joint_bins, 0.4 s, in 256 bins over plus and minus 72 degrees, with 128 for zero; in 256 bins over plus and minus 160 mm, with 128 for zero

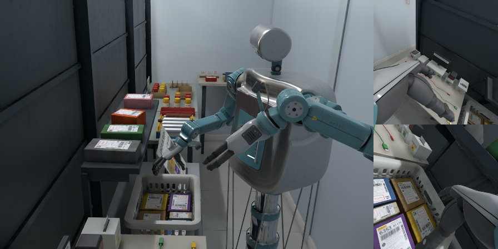R joints -23 40 -4 125 16 -57 26, 331 -318 957, 3 -3 -100, 100 4 3, 96, tips 15 -24 116, 21 117 117, 4 118 118. L joints 61 88 -35 115 102 -67 79, 424 331 1359, 13 -77 -62, -84 -42 34, 96, tips 15 12 123, 21 -106 124, 4 -106 125. Torso joints 486. Base. Camera 852 1099 1751, -37 -86 -35, -92 38 2

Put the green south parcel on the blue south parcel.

133 157 136 144 164 125 116 255 128 128 128 128 128 128 128 128 128 128 128 128 128 128 128 128 255 128 128 128 128 128 128 128 128 128 128 128 128 128
